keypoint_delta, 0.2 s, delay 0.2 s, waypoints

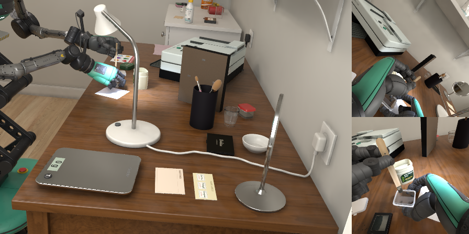R -189 510 1435, 23 71 67, 95 -2 -31, 32, tips 15 21 124, 24 67 125, 7 68 125, -10 43 56, -22 42 51. L -194 387 1453, 50 12 -86, -86 -1 -51, 0, tips 15 -42 124, 23 -54 125, 6 -54 125, -11 -43 56, -22 -42 51. Base. Camera 529, 4 41 91, 100 -9 0

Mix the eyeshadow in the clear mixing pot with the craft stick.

R500500500513499496486499505t501521495i499490497m499490497r500499501l500500500 L500502500t502484494i499507497m499507496r501501500l500500500 B500500500
